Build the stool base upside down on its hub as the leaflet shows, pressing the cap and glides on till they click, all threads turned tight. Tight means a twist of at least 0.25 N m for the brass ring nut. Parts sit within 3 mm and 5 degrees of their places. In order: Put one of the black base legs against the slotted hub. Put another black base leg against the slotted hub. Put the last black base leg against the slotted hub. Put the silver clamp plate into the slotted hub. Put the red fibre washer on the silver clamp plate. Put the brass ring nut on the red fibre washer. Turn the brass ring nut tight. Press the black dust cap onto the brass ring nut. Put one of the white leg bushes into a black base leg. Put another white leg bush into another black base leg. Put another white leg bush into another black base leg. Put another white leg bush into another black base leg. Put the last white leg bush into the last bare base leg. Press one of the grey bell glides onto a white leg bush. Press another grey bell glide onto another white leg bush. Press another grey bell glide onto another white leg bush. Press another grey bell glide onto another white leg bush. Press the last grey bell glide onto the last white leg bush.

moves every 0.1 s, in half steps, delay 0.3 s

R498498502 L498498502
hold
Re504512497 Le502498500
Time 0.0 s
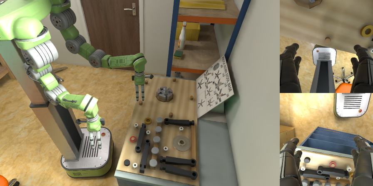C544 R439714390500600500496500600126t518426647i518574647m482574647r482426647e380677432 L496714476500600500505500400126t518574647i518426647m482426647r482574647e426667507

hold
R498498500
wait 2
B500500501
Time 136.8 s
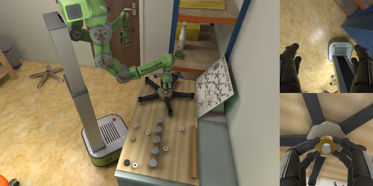C544 R542727496500600500499500600028t520479645i518523645m482522645r482478645e468682482 L464708623500600500549500413126t518574647i518426647m482426647r482574647e408663573

R498496500500556498500
R498496500500556498500t498528486i501458476m501461478r501542476
R498496498502558500500i501458476m501461478r501542476
R498496498502558500500i501458476m501461478r501542476
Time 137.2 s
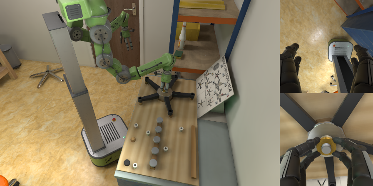C544 R542727496500600500541500591028t520479645i518523645m482522645r482478645e468683482 L464708623500600500549500413126t518574647i518426647m482426647r482574647e408662573

R498496500500558500500i501458476m501461478r501542476
R498498500500558500500i502458476m502461478r502542476
R498496500500558500500i502458476m502461478r502542476
R498496500500556500500i502458476m502461478r502542476
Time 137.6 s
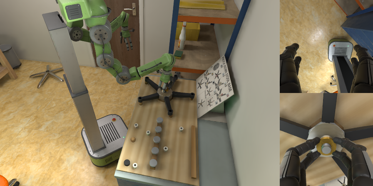C544 R542727496500600500576499566028t519479645i518523645m482522645r482478645e468683482 L464708623500600500549500413126t518574647i518426647m482426647r482574647e408662573

R498498500500544500500i502458476m502460478r502541476
R498498500500488500500i502458476m502461478r502541476
Ri502458476m502461479r502541477
Ri502458476m502462479r502541476
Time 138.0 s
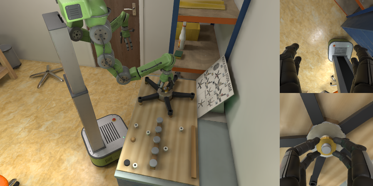C544 R542727496500600500595500531030t519478645i518523645m482521645r482478645e469684482 L464708623500600500549500413126t518574647i518426647m482426647r482574647e408662573

Ri502458476m502462479r502541476
Ri502458476m502462479r502541476
R496498501500504500500i502458476m502462479r502541476
R496498501500522500500i502458476m502462479r502541477
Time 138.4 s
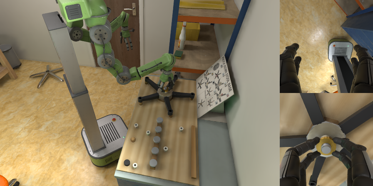C544 R542727496500600500592500539029t520478645i518523645m482521645r482478645e469684482 L464708623500600500549500413126t518574647i518426647m482426647r482574647e408663573

R496498501500534500500i502458476m502462479r502541477
R496498503500526500500i502458476m502462479r502541477
R496498503i502457476m502462479r502540477
Ri502457476m502462479r502540477
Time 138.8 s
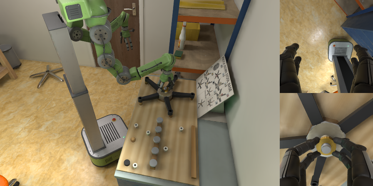C544 R543727495500600500596500529030t520478645i518523645m482521645r482479645e469684482 L464708623500600500549500413126t518574647i518426647m482426647r482574647e408662573

Ri502457475m502462479r502539477
Rt499522491i502468485m502472487r502530486
Rt499506498i501490497m501491497r501509497
R496496503t500499500i500500501m500501500r500499500
R496498503t500499500i500501500m500501500r500499500
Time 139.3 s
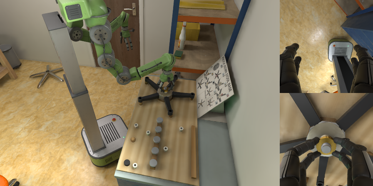C544 R542727495500600499597500524031t520477645i518524646m482521645r482479645e469684482 L464708623500600500549500413126t518574647i518426647m482426647r482574647e408663573

Rt500499500i500501500m500501500r500499500
R496498503t500499500i500502500m500501500r500499500
R496492503t500494500i500506500m500507500r500493500
R498468502t499486501i500513500m500515501r500485500
R494448491500504500500t499489501i500511500m500516501r500483500
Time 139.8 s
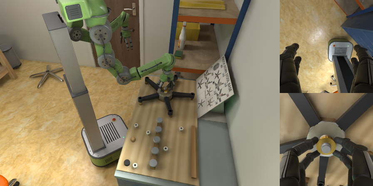C544 R542727495500600500598500522036t520474646i518526646m482524645r482475646e469684482 L464708623500600500549500413126t518574647i518426647m482426647r482574647e408663573

R479444459500512500500m500510501r500491500
R461454423500520500500m500503500r500498500
R451474398500528500500
R446492387500532502500m500499500
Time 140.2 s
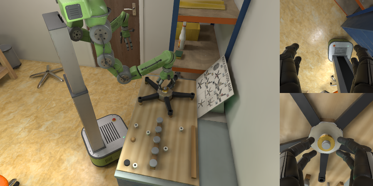C544 R542719494501600500598499520059t519462647i518537646m482538646r482461646e469682481 L464708624500600500549500413126t518574647i518426647m482426647r482574647e408662573

R445500383500532502500
R445502385498532502500
R447502385498532502500
R445502385498534502500
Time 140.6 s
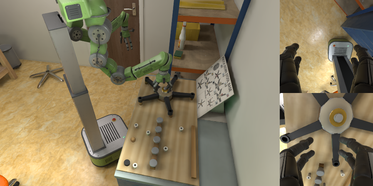C544 R531714472501600501600499499060t519462647i518538646m482539646r482461646e458680477 L464708623500600500549500413126t518574647i518426647m482426647r482574647e408662573

R443500385496532501500
R441502386496532501500
R439502384498532502500
R439500386498532502500
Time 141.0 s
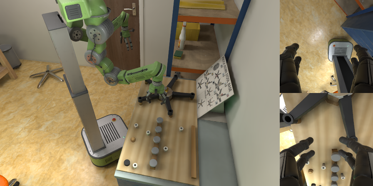C544 R520714448501600501597500475060t519462647i518538646m482538646r482461646e453680475 L464708623500600500549500413126t518574647i518426647m482426647r482574647e408662573

R439500386498532502500
R439500386498532502500
R439500386498532500500
R439500386498534500500
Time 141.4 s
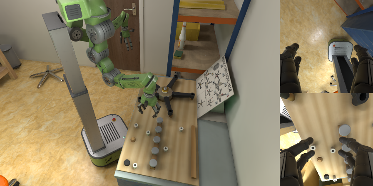C544 R507714424501600501588500452060t519462647i518538646m482538646r482461646e454679470 L464708623500600500549500413126t518574647i518426647m482426647r482574647e408663573

R437500386498534502500
R437500386498532502500
R439506386496532501500
R440516390496532501500
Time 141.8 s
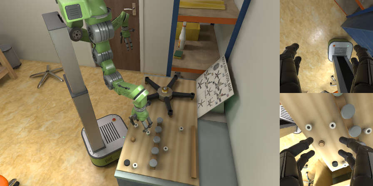C544 R494715400501600501574500432060t519462647i518538646m482538646r482461646e457679459 L464708623500600500549500413126t518574647i518426647m482426647r482574647e408663573

R443532394498530500500
R448548405498526500500
R460560427496522501500
R472564452496516501500
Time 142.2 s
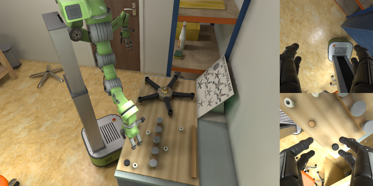C544 R482717376500600501556501417061t519462647i518538646m482538646r482461646e457677442 L464708623500600500549500413126t518574647i518426647m482426647r482574647e408662573

R484556476
R493540493
R498520500
hold
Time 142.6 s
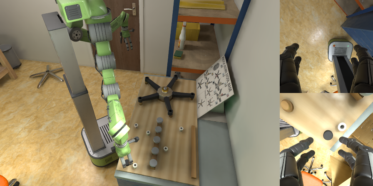C544 R474731361500600502543502410061t519462647i518539646m482538646r482461646e456676435 L464708623500600500549500413126t518574647i518426647m482426647r482574647e408662573

hold
R498502500t500501500
R498516500t500506500i500494500m500494500r500506500
R498528502498502498500t500512500i500488500m500488500r500512500
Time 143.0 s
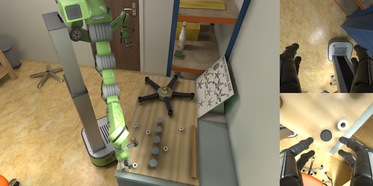C544 R474734361500600500543500410061t519462647i518539646m482538646r482461646e456677436 L464708623500600500549500413126t518574647i518426647m482426647r482574647e408663573

R500530502t500512500m500488500r500512500
R498526502t500512500i500488500m500488500r500512500
R498514502500500500500t500512500i500488500m500488500r500512500
R498506502t500505500i500489500m500489500r500512500
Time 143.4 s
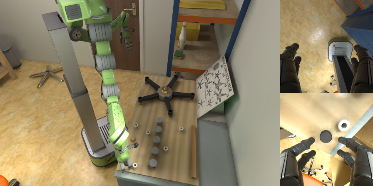C544 R474739361500600500542500409045t519470647i518531646m482531647r482468646e456677436 L464708623500600500549500413126t518574647i518426647m482426647r482574647e408663573

Rt500505498i500493498m500493498r500507498
R498502502t500518492i500475489m500479490r500521490
Rt500530484i500460477m500466478r500533479
Rt500533482i500456474m500467478r500533478
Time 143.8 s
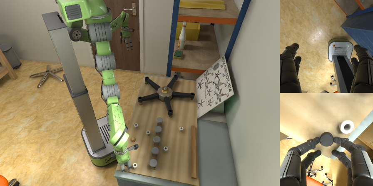C544 R474742361500600500543499409029t519478648i518523647m482518647r482482647e456677436 L464708623500600500549500413126t518574647i518426647m482426647r482574647e408662573

Rt500534482i500455473m500473483r500526483
Rm500474484r500526484
Ri500454473
hold
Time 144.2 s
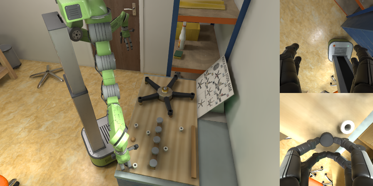C544 R474742361500600500543500409026t519480646i518522646m482505639r482495639e456678436 L464708623500600500549500413126t518574647i518426647m482426647r482574647e408663573

R498496500
R500474502500498500500
R503446508500496500500
R512422526500490500500
R522410549500482500500
R534414572500472500500
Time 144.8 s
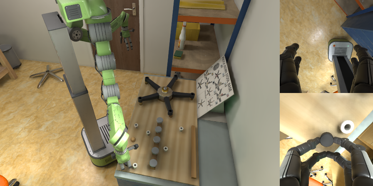C544 R474738361500600500543499410026t519480646i518522646m482505640r482495640e456677437 L464708623500600500549500413126t518574647i518426647m482426647r482574647e408663573

R544428588502464502500
R552446599502460502500
R557460604502458500500
R556476609504456499500
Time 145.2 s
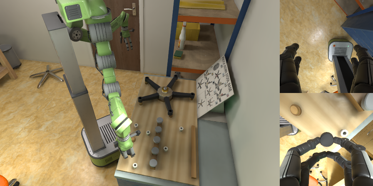C544 R480720373501600498558498418026t519480646i518522646m482505640r482495640e457679446 L464708623500600500549500413126t518574647i518426647m482426647r482574647e408663573

R556488609504454501500
R556494611502454502500
R556498611502454500500
R556500611504454499500
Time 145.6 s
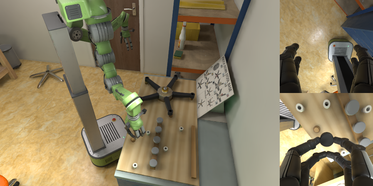C544 R493713396500600499580499440026t519481646i518522646m482505640r482495640e457679460 L464708623500600500549500413126t518574647i518426647m482426647r482574647e408663573

R558500610504454499500
R558500610502454500500
R556502611502454500500
R556500611502454500500
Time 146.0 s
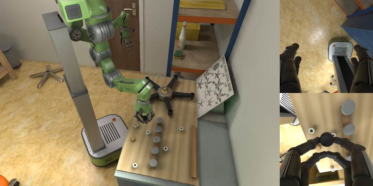C544 R506712419500600499596500471026t519481646i518522646m482505640r482495640e454678471 L464708623500600500549500413126t518574647i518426647m482426647r482574647e408663573

R556500611502454500500
R556500611504454499500
R556500611504454499500
R556498611502454498500
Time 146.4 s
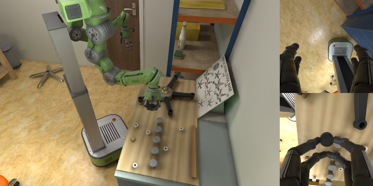C544 R519712443500600499600501505026t519481646i518522646m482505640r482495640e454678474 L464708623500600500549500413126t518574647i518426647m482426647r482574647e408663573

R556498611502454498500
R556498613502454500500
R556500609502456500500
R547508594504462499500
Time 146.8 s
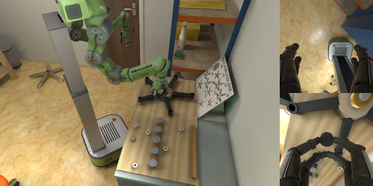C544 R531713467500600499592501538026t519481646i518522646m482505640r482495640e462678477 L464708623500600500549500413126t518574647i518426647m482426647r482574647e408663573

R538518575504468497500
R521526545502480498500
R507528519
R501518506502498498500
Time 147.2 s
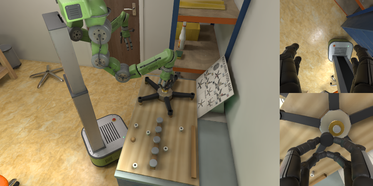C544 R543714488499600499577501564026t519481646i518522646m482505640r482495640e472678481 L464708623500600500549500413126t518574647i518426647m482426647r482574647e408663573

hold
hold
hold
hold
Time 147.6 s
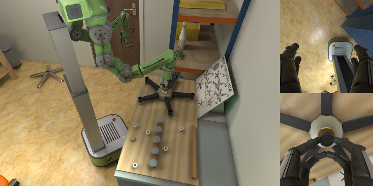C544 R545719493500600500573500569026t519481646i518522646m482505640r482495640e473680482 L464708623500600500549500413126t518574647i518426647m482426647r482574647e408662573

R497500496
R497502494
R497506496t499533483i501454472
R498508498
R498508498
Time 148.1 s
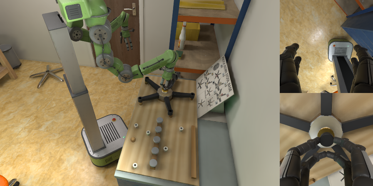C544 R545719492500600500573500569026t519481646i518522646m482505640r482495640e472680482 L464708623500600500549500413126t518574647i518426647m482426647r482574647e408662573

R498508500
R496510501
R496510499
R496510499
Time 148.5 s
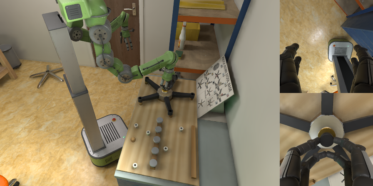C544 R545721492500600500573500569026t518480646i518522646m482505640r482495640e472681482 L464708623500600500549500413126t518574647i518426647m482426647r482574647e408662573

R496510499
R494514499
R494518499
R493522497500500502500
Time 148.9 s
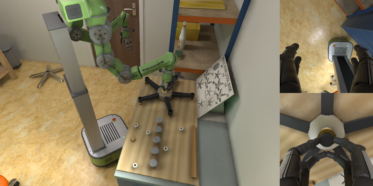C544 R545723492501600500573500569026t518481646i518522646m482505640r482495640e471681482 L464708623500600500549500413126t518574647i518426647m482426647r482574647e408662573

R493522497
Ri500454474
hold
hold
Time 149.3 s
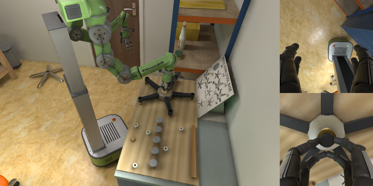C544 R545724492501600501573499569026t518481645i518523645m482505640r482495640e472681481 L464708623500600500549500413126t518574647i518426647m482426647r482574647e408662573

R496510499t500518493i500474490m500486492r500514492
R496502501t500501500i500499500m500499500r500501500
R498502500t500499500i500500501m500501500r500499500
Rt500499500i500501500m500501500r500499500
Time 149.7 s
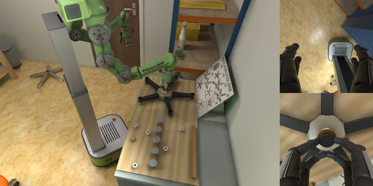C544 R545723492500600501573499569026t518481646i518523646m482505640r482495640e472681481 L464708623500600500549500413126t518574647i518426647m482426647r482574647e408663573

Rt500499500i500501500m500501500r500499500
R496496499t500499500i500503500m500502500r500498500
R497476496t500491500i500509500m500515503r500485503
R500456488t500486500i500514500m500522504r500478504
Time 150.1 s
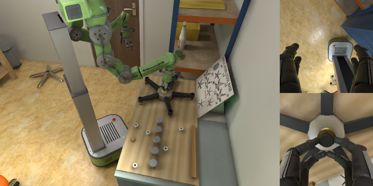C544 R545724492500600500573500569031t518478646i518525646m482507641r482493641e472681482 L464708623500600500549500413126t518574647i518426647m482426647r482574647e408663573

R511456452500498500500t500490500i500510500m500521504r500479504
R519468416t500496500i500503500m500514502r500486502
R526484395i500498500m500508501r500493501
R528494386m500504501r500496501
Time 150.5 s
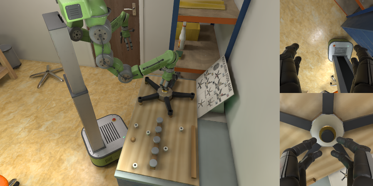C544 R546717488500600500572500569054t518466646i518536646m482526645r482474645e473679480 L464708624500600500549500413126t518574647i518426647m482426647r482574647e408662573

R528498384
R528500384498498500500
R526500386
R526498384
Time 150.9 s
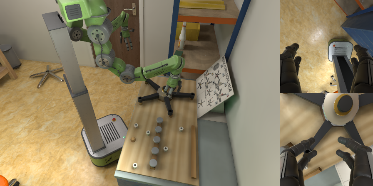C544 R552715464500600501572500569053t518466646i518535646m482533646r482467646e480676473 L464708623500600500549500413126t518574647i518426647m482426647r482574647e408662573

R526498386
R528504386498498498500
R527518390
R524534399e531466453 Le502502502
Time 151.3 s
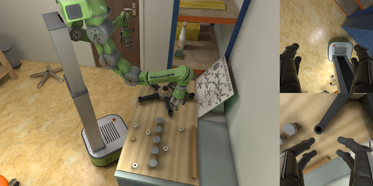C544 R558715439499600501571500570053t518466646i518535646m482534647r482467646e488671463 L464708623500600500549500413126t518574647i518426647m482426647r482574647e408662573

R518548422
R512554447497500496500
R506548475
R503534491
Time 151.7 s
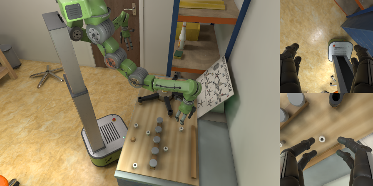C544 R563722417498600501571500571053t518466646i518534646m482534647r482467646e496664452 L464707623500600500549500413126t518574647i518426647m482426647r482574647e408663573

R498518500
hold
hold
hold
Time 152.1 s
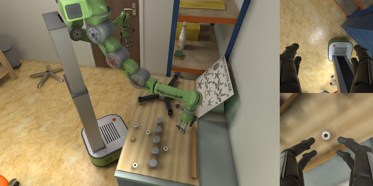C544 R564730413499600500571500571053t518466646i518534646m482534647r482467646e497664450 L464708623500600500549500413126t518574647i518426647m482426647r482574647e408663573

R498514500t500502500i500498500m500497500r500503500
R498530500t500508500i500492500m500492500r500508500
R498532502t500511500i500488500m500488500r500512500
R498524502500500498500t500511500i500488500m500488500r500512500
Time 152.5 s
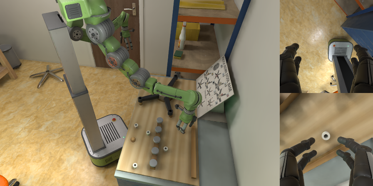C544 R564732413500600500571500571052t518466646i518534646m482533647r482467646e497664450 L464708623500600500549500413126t518574647i518426647m482426647r482574647e408663573

R496514501t500511500i500489500m500488500r500512500
R496506501t500501500i500498500m500497500r500502500
Rt500506498i500491497m500491497r500509497
Rt500504500i500496500m500497500r500503500
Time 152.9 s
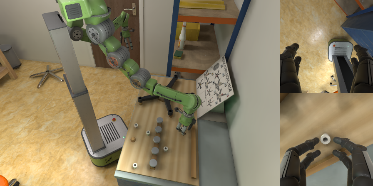C544 R564738413500600500571500571026t518479646i518521646m482520647r482480647e497664450 L464708623500600500549500413126t518574647i518426647m482426647r482574647e408663573

Rt500503501
R498498500t500501500i500497500m500498500r500502500
Rt500506497i500488495m500490496r500510496
Rt500512494i500481492m500483492r500516492
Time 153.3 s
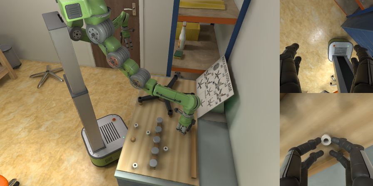C544 R564738413500600500571500571021t518482647i518519647m482515646r482485646e497665450 L464708623500600500549500413126t518574647i518426647m482426647r482574647e408663573

hold
Rt500514495i500481493m500490496r500510496
R496492501
R496470503
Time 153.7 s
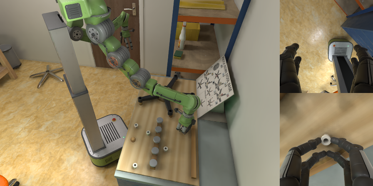C544 R564738413500600500571500571018t518483646i518517645m482506642r482494642e497664450 L464708623500600500549500413126t518574647i518426647m482426647r482574647e408663573

R493446509500498500500
R483424533500496500500
R471414561500492500500
R461422585500490502500
